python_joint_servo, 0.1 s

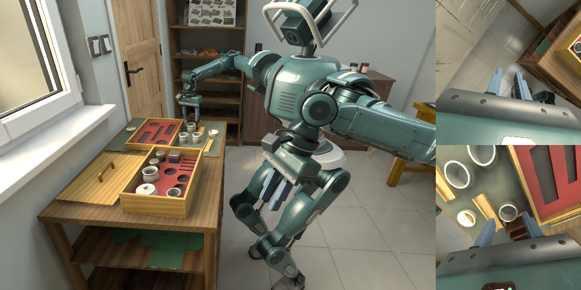R joints 80 95 -91 117 -94 80 -27, 325 -447 88, 1 0 -100, 76 -65 0, 57. L joints 113 89 -96 126 -92 87 -144, 387 378 232, 34 0 -94, -1 -100 -1, 26. Torso joints 333. Base. Camera 638 694 578, -33 -81 -49, -93 37 1
right.servo_j([1.397, 1.659, -1.585, 2.038, -1.644, 1.392, -0.472])
right.gripper.move(0.057)
left.servo_j([1.972, 1.558, -1.683, 2.193, -1.608, 1.524, -2.514])
left.gripper.move(0.026)
torso.move(0.333)
base.move(0.000, 0.000, 0.000)

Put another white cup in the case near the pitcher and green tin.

right.servo_j([1.388, 1.656, -1.593, 2.035, -1.652, 1.377, -0.469])
